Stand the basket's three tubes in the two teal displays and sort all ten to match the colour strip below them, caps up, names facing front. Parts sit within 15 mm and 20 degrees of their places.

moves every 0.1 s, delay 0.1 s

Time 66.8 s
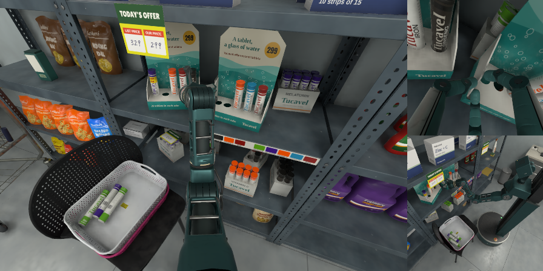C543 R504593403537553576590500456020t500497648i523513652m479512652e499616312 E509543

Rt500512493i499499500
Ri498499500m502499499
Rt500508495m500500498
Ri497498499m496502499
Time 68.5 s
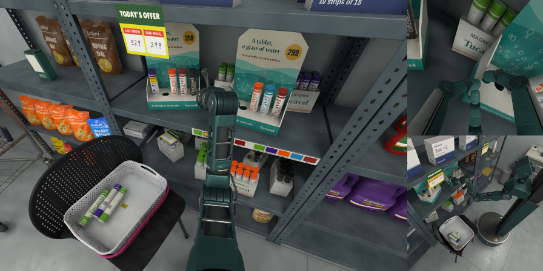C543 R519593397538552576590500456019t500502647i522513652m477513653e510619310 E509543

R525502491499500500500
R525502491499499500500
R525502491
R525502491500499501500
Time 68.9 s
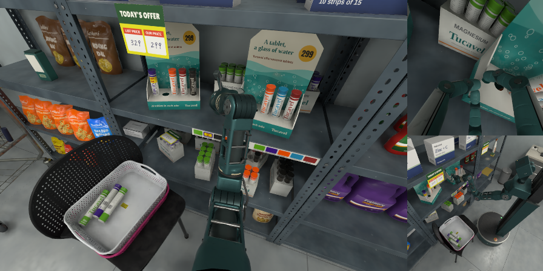C543 R529593394537553577590500457019t500502646i522513652m478513653e517619308 E509543

R525502492500499501500
R524502492499499500500
R520502493499499500500
R513502495
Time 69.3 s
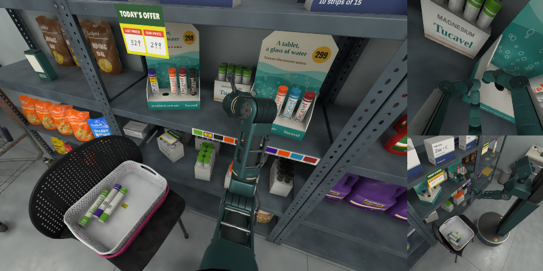C543 R540593390535553578591500459019t500502646i522513652m478513653e525620306 E509543

hold
hold
hold
R506502498499499500500
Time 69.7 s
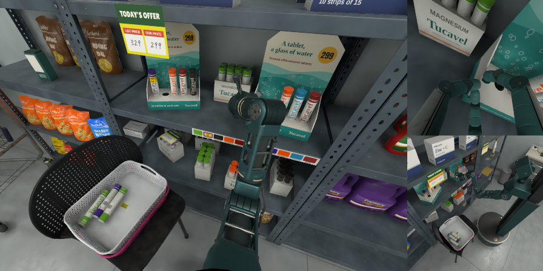C543 R542593389534552578591500459019t500502646i522513652m478513653e526620305 E509543

R510502496499498500500
R512502495500498501500
R512502495500497501500i501500501m501500499
R512502495499497500500i501501502
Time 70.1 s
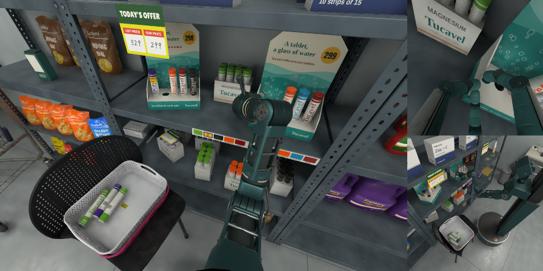C543 R544593388532552579592501462019t500502646i522513652m478513653e529620304 E509543

R512502495499498500500i500500502
R512502495499498500500m502499499
R511502495499498500500i498499500
R508502497i498499499m503498500
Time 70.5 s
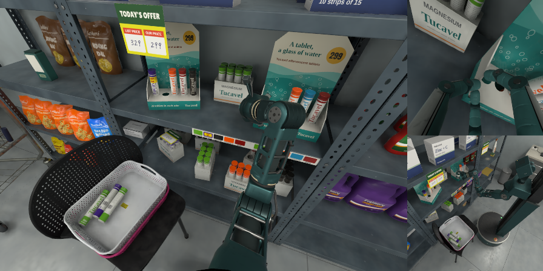C543 R548593386529552580594501466020t500502647i523513654m477513652e533619303 E509543

R504502499
hold
hold
Rt500485508i506503500m495503500
Rt500493502i504502499m496502499
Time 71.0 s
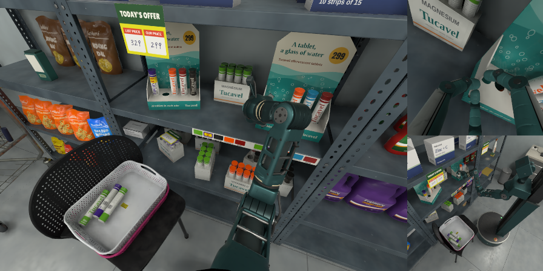C543 R550593385528553580594501467019t500501647i523513653m477513653e534619302 E509543

Rt500493502i504502499m496502499
Rt500493501i503502500m495503499
Rt500489503m493504501
Rt500488505i501501501m490506503
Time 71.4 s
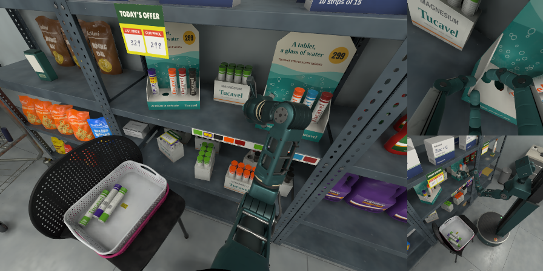C543 R550594385528553580594500466028t500492650i527516652m477513651e534619302 E509543

hold
Rt500496502m490506502
Rt500497502m490506503
hold
Rt500498501m490506502
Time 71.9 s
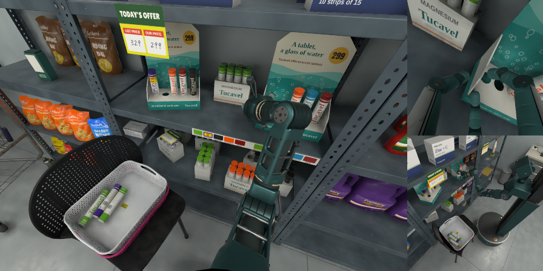C543 R550593385528553580594500466040t500477657i529516653m475515651e534619302 E509543

Rm490506502
R501502499t500499500m492504502
R499499494m493504502
R497495488500501500500
R494490482500502500500m493504502
R490485480501502500500t500501500m498501501
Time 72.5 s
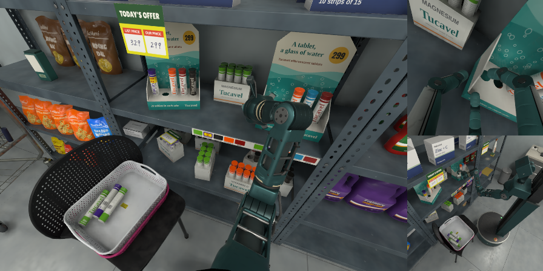C543 R550592382529553580594500466044t500477657i529516653m470517653e534619302 E509543

R482484487503499500500t500505498m502499500
R474486498506495500500t500506497i500500499m504498499
R467490514509491499500
R463493527511488499500t500503498
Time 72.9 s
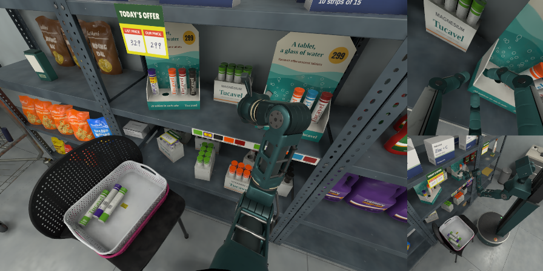C543 R540585378526548584595502469040t500482654i528516653m470517653e531620303 E509543

R461495533512486499500
R462496533513486499500t500501499
R462496533513487499500
R462496533513486499500
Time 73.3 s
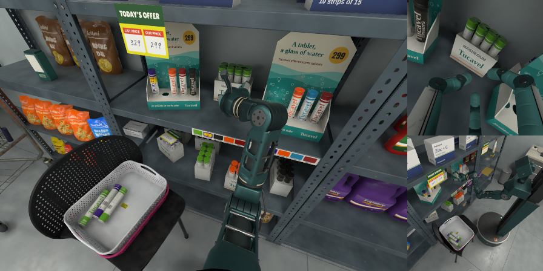C543 R524583392509531595599504489038t500484653i528516652m471517653e523622304 E509543

R461496533513486499500
R462496533513486500500
R463495532513487500500
R466495529512488499500
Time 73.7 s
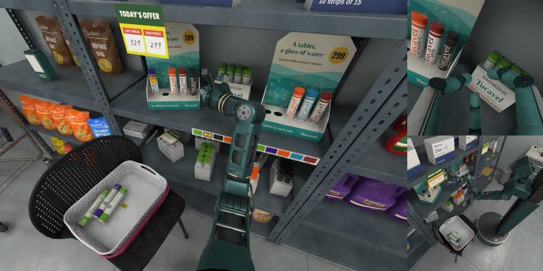C543 R506580407489513599599504510038t500484653i528516652m471517653e518620308 E509543

R473497523510490499500
R482498516507493500500
R491499508
R497499502501499499500
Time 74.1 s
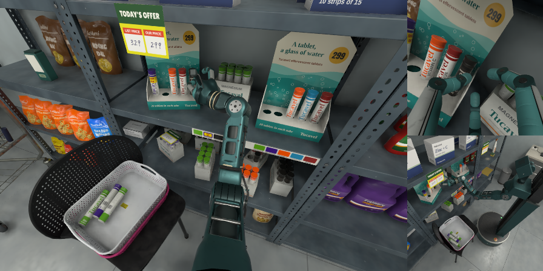C543 R496579416477500597597501523038t500484653i528516652m471517653e515616311 E509543

hold
R501500500500500500500
Rt500496499i497498501m504498501
R500500500m503498501
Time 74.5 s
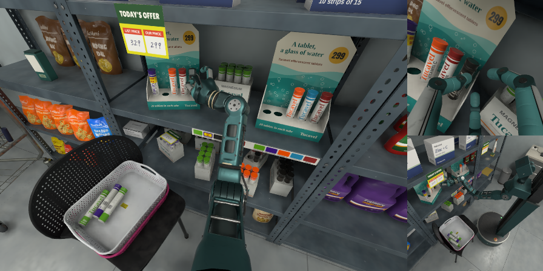C543 R495579416477500597597500523038t500484653i528516652m471517653e515616311 E509543

Rt500496499i496498501m503498501
Rt500495500i495497500m504498501
Rt500494500i495497499m504497500
Rt500493500i494497499m505497499
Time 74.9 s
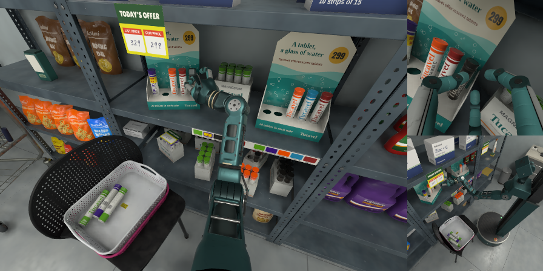C543 R495578416477500597597500523035t500478652i523513653m476514654e515616311 E509543

Rt500493500m506497499
Rt500492501m505497499
Rt500491501m505497499
Rt500491500
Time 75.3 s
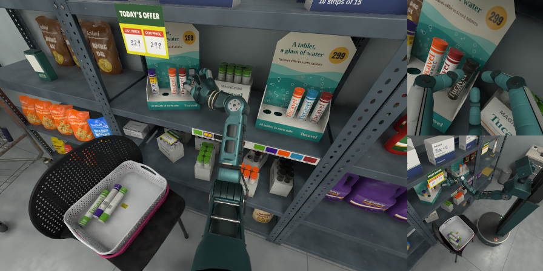C543 R495579416477500597597500523033t500467652i519511653m483510653e515616311 E509543

Rt500493500
hold
hold
R498500509499498500500t500499500
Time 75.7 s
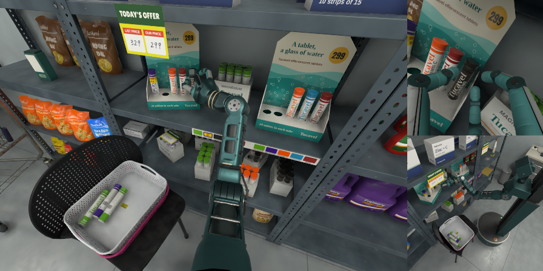C543 R495579416477500597597500523036t500460652i519511653m484509652e515616311 E509543

R497500519498496500500
R496500521498496500500
R496500518498498500500
R496500515499499500500
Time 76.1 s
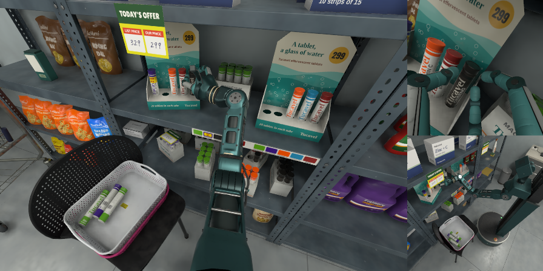C543 R494579423472503596596501528037t500459652i519511653m484509652e516609315 E509543

R497500513
R501500508500500502500
R505499503500500504500
R505500501500500504500
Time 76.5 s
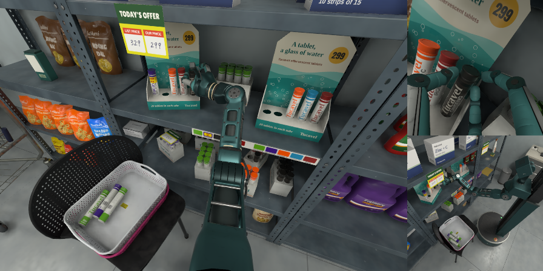C543 R494579428472502596596504528036t500459652i519511653m485509652e516604318 E509543

R503499500
Rt500501500
hold
Ri497498500m503498500
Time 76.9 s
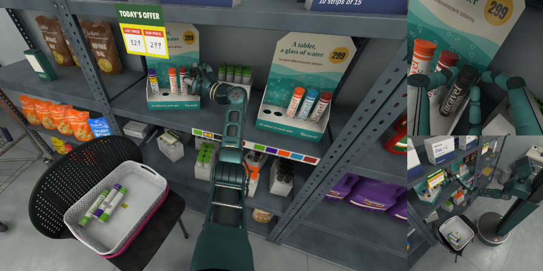C543 R494579428472502596596505528036t500460652i519511652m485509652e516604318 E509543

Rt500504502
Rt500503502i496498500m503498500
Rm503498500
Ri498499500m502499500
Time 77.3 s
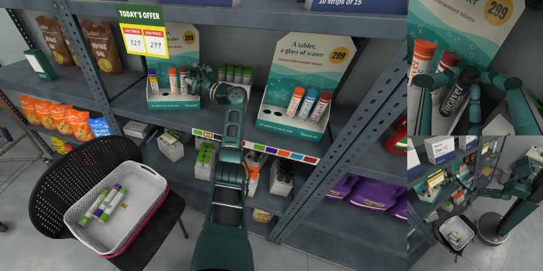C543 R494579428472502596596505528030t500462654i515509653m488507652e516604318 E509543

hold
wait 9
R500500499
R500500498
hold
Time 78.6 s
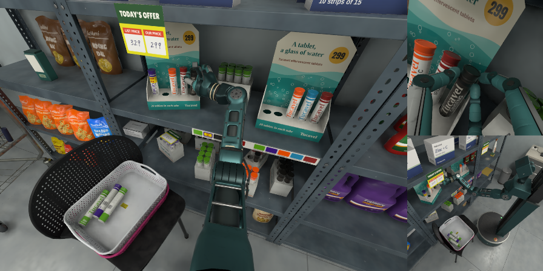C543 R494579428472502596596505528028t500462654i514508653m489506653e516604318 E509543

R500499499
hold
hold
Rt500510498
Rt500504502m501499500
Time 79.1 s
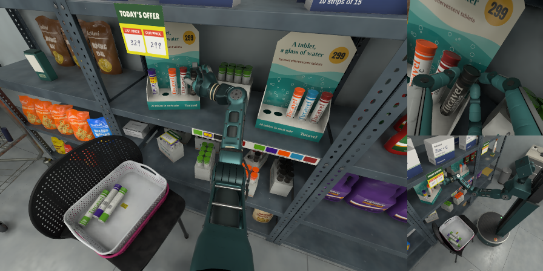C543 R494579427472502596596505528028t500462654i514508653m489506653e516605317 E509543

hold
Rm503499499
hold
Rm503498499
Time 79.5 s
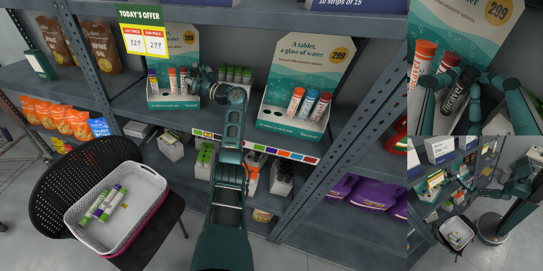C543 R494579427472502596596505528027t500464657i514508653m489506653e516605317 E509543

Rm503498498
hold
hold
hold
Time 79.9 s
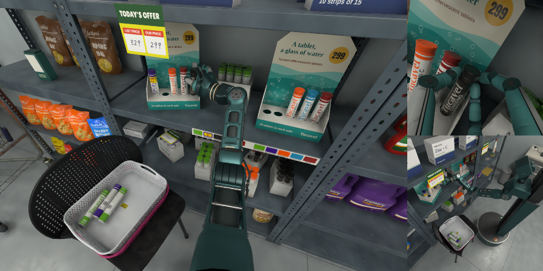C543 R494579427472502596596505528026t500464657i514508653m490506652e516605317 E509543

hold
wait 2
R500498495505501500500
R500498491509501499500
R499498488512500498500
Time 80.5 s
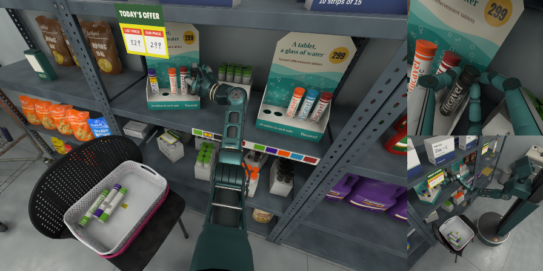C543 R494578427472499596596504528026t500464657i514508653m490506652e516606317 E509543

R499494487514500498500
R499485487511500499500
R499475487507500499500
R496471482505500499500
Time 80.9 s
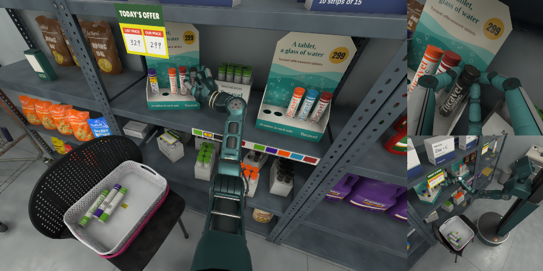C543 R494575421472483595596497528026t500464657i514508653m490506652e516613313 E509543

R493474475503500499500
R487485464
R485495454
R491500452501501500500
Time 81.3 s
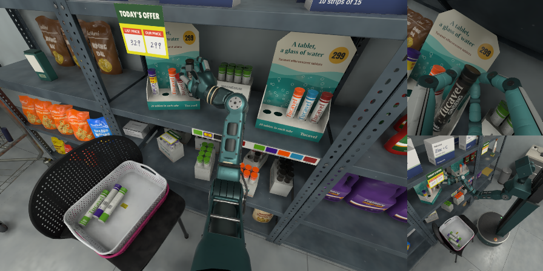C543 R491565410472479594596494527026t500464657i514508653m490506652e514617310 E509543

R503499455
R524499466500502500500
R543499475500503500500
R552499479501504500500
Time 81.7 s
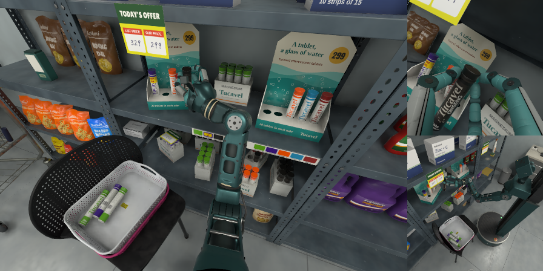C543 R495564391475479594597494525026t500464657i514508653m491505652e519628300 E509543

R552499479501505500500
R550500478500506500500
R549500476500506499500
R549500475500506499500
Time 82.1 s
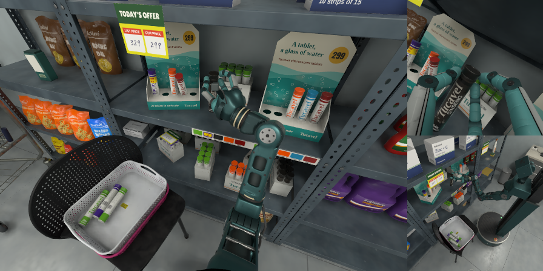C543 R515564382481479596598494518026t500464657i514508653m491505652e527629296 E509543

R549500474500507499500
R548500473500508499500
R547501472500509499500
R546501472500509500500
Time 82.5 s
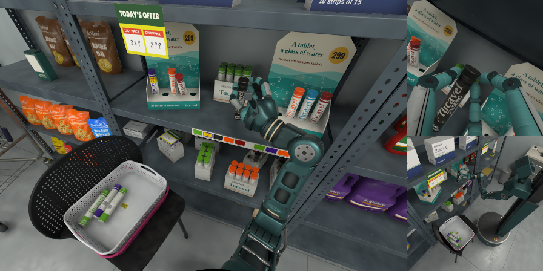C543 R536564371490479597599492508026t500464657i514508653m491505652e538630288 E509543

R544501478499509500500
R536500505499506500500
R527500534500503500500
R520501547
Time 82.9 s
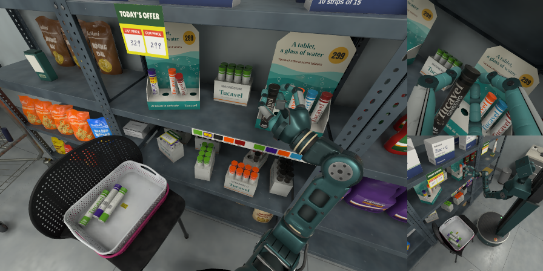C543 R556565367502480598600492497026t500464657i514508653m491505652e546628285 E509543

R516501545
R511505531
R506509517
R502508507
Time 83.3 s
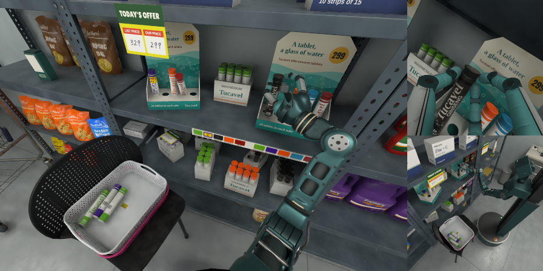C543 R563567382502480598600492496026t500464657i514508653m491505652e547622290 E509543

hold
hold
hold
R499496500501501500500
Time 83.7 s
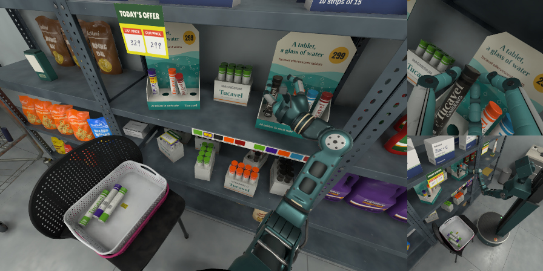C543 R563568383502480598600492496026t500464657i514508653m491505652e546623290 E509543

R499492499503503499500
R498494499506506499500
R496498498508509499500
R496500498508509499500
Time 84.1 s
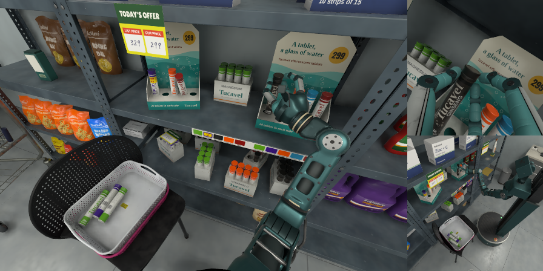C543 R563566383507475597599491491026t500464657i514508653m491505652e545624290 E509543

R497501498508508499500
R498504500506506500500
R499507501503504500500
R500505501
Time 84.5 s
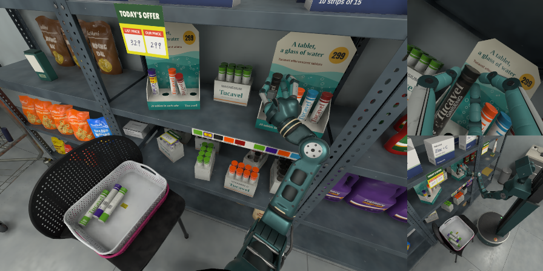C543 R562566382518465592597492478026t500464657i514508653m491505652e539630288 E509543

R500502500
hold
hold
R499492498
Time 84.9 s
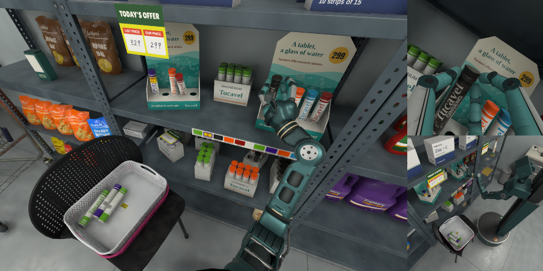C543 R562568383519464591597492477026t500464657i514508653m491505652e538631287 E509543

R497485493499501501500
R492485479497503502500
R487492466495505503500
R485499459493506504500
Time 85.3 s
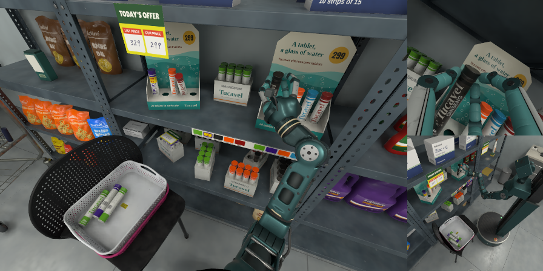C543 R559563374524469592596493473026t500464657i514508653m491505652e537632285 E509543

R487506460492507504500
R493518472494506503500
R499528486496504502500
R501527496
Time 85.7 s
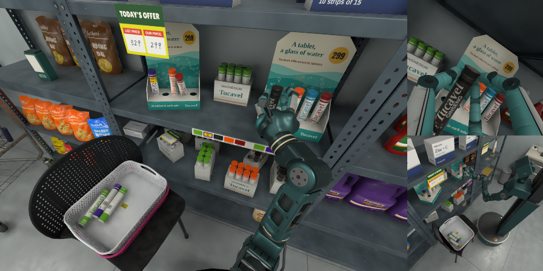C543 R556570362533479592594495466026t500464657i514508653m491505652e533639278 E509543

R501519500
R500510500
hold
hold
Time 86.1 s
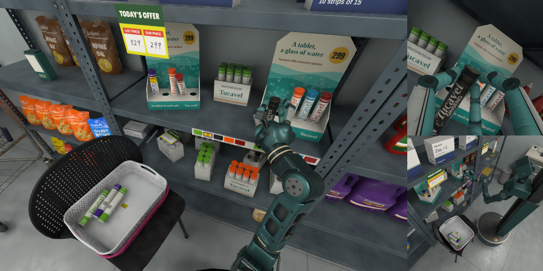C543 R556576362533479592594495465026t500464657i514508653m491505652e530642275 E509543

hold
R500503502498501500500
R501507502497501500500
R500507501
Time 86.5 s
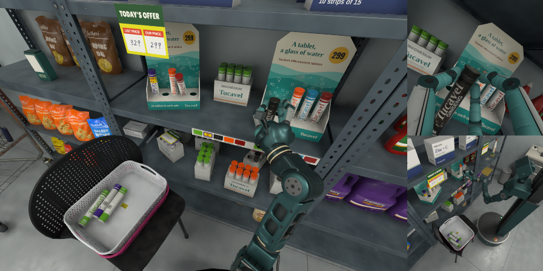C543 R556577362534481592593494465026t500464657i514508653m491505652e530642275 E509543

R500506500
R500503500
hold
R500500500
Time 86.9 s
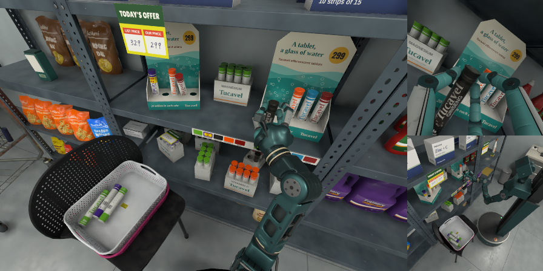C543 R556579362534482592593494465026t500464657i514508653m491505652e529643274 E509543

hold
R500500500
hold
hold
R500501500
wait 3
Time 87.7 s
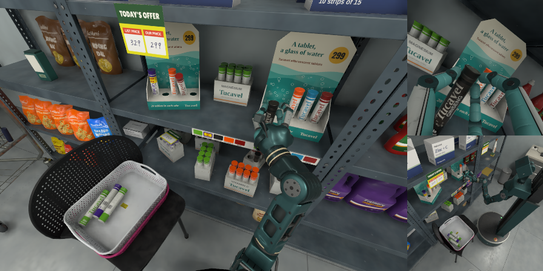C543 R556579362534482592593494465026t500464657i514508653m491505652e529643274 E509543

Rt500494499i503502500m497502500
Rt500495499
Rt500496498
Rt500493499i503502499m497502499
Rt500492500i503502500m497502500
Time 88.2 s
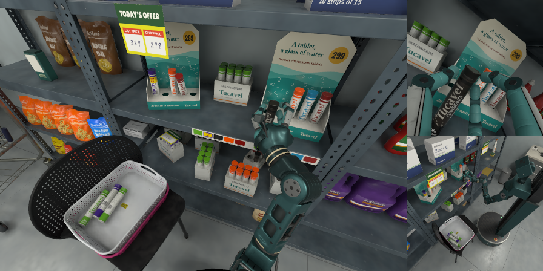C543 R556579362534482592593494465035t500457655i517510652m488507651e529643274 E509543

Rt500498499i504502500m497502500
Rt500503498i505503500m496502500
Rt500505498m495503500
Rt500504498i505503500m495503501
